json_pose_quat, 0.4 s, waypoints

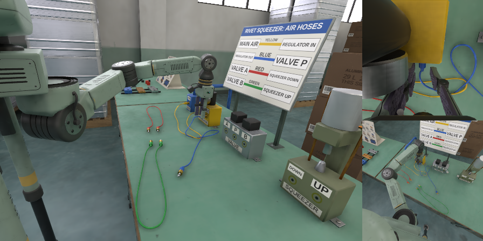R 815 97 70, 0 7 -100, -20 -98 -7, 30. Base. Camera 246 -564 382, 52 76 -38, 83 -55 4
{"arm": {"position": [0.815, 0.097, 0.070], "rotation": [0.036, -0.994, 0.099, 0.004], "gripper": 0.030}, "base": [0.000, 0.000, 0.000]}

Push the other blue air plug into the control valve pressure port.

{"arm": {"position": [0.770, 0.076, 0.095], "rotation": [0.035, -0.998, -0.052, 0.007]}}
